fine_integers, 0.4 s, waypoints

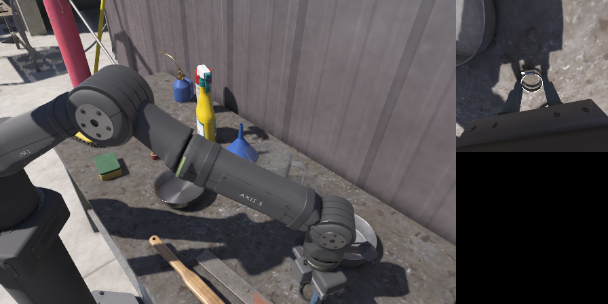R -93 -737 18, 1 0 -100, -91 -41 -1, 41. Camera -436 -592 650, 78 7 -62, 9 -100 0
-9335,-73655,1766,-26309,17087,-53,4092

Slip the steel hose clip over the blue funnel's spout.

-6352,-70867,6536,-26311,17090,-55,3092
